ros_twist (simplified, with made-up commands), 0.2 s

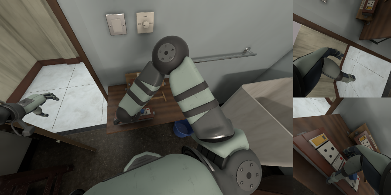R 406 -33 881, -3 -5 -100, 99 -13 -3, 79, tips 12 -11 103, 17 81 105, 3 81 105, -11 81 102. L 479 322 1040, 32 7 -94, -83 49 -25, 66, tips 12 0 104, 19 -79 105, 5 -79 105, -9 -34 55. Base. Head -19 54. Camera 121 -21 1431, 55 -19 -81, -32 -95 0

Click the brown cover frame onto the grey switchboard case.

right_twist: {linear: {x: -0.004, y: 0.002, z: 0.033}, angular: {x: -0.01, y: -0.05, z: 0.01}}
right_gripper: {position: 0.067}
right_thumb: {thumb_x: -0.002, thumb_y: -0.131, thumb_z: -0.014}
right_index: {index_x: -0.002, index_y: 0.068, index_z: -0.005}
right_middle: {middle_x: 0.002, middle_y: 0.040, middle_z: 0.001}
right_ring: {ring_x: 0.000, ring_y: 0.018, ring_z: 0.000}
left_twist: {linear: {x: 0.003, y: 0.000, z: -0.001}, angular: {x: 0.00, y: 0.00, z: 0.00}}
left_gripper: {position: 0.066}
left_thumb: {thumb_x: 0.000, thumb_y: 0.000, thumb_z: 0.000}
left_index: {index_x: 0.000, index_y: 0.000, index_z: 0.000}
left_middle: {middle_x: 0.000, middle_y: 0.000, middle_z: 0.000}
left_ring: {ring_x: 0.000, ring_y: 0.000, ring_z: 0.000}
cmd_vel: {linear: {x: 0.000, y: 0.000}, angular: {z: 0.00}}
head: {pan: 0.00, tilt: 0.00}
